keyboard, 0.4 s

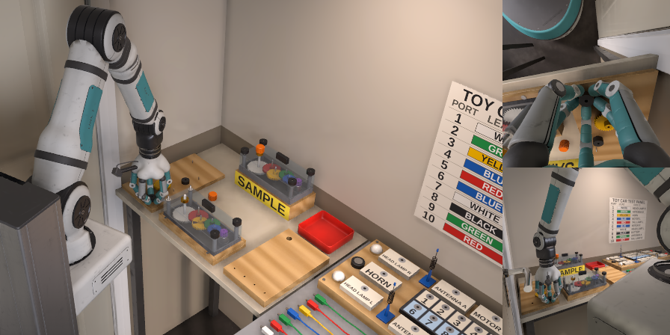R -210 1100 1392, 0 100 0, 36 0 93, 24, tips 0 -19 146, 18 -6 146, 12 17 147, -12 16 146, -19 -6 146. Base. Camera 1928, 4 58 82, 100 -7 0

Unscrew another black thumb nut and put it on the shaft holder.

> z7 thumb 0 -2 0 index 2 -1 0 middle 1 1 0 ring -1 2 0 little -2 -1 0
